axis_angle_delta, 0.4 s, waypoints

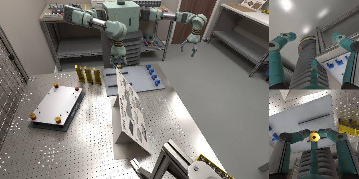R 527 -196 201, 1 1 -100, -83 -55 -1, 22, tips 0 -19 146, 17 9 146, -16 10 146. L 487 425 178, 0 0 -100, 97 -23 0, 94, tips 0 55 146, 47 -27 147, -47 -27 147. Base. Camera 1299 -460 767, -65 33 -69, 40 91 6

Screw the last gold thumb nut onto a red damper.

right position: -0.8 -11.6 0.3; rotation: -0.02 0.00 1.00 36.8; gripper: 0.7; thumb: 0.0 1.2 -0.6; index: -1.6 -0.9 -0.9; middle: 1.5 -0.9 -0.8
left position: 0.0 0.0 0.0; rotation: -0.71 -0.25 -0.66 0.4; gripper: 9.3; index: 0.0 0.0 0.0; middle: 0.0 0.0 -0.1
base: -0.1 0.0 0.0
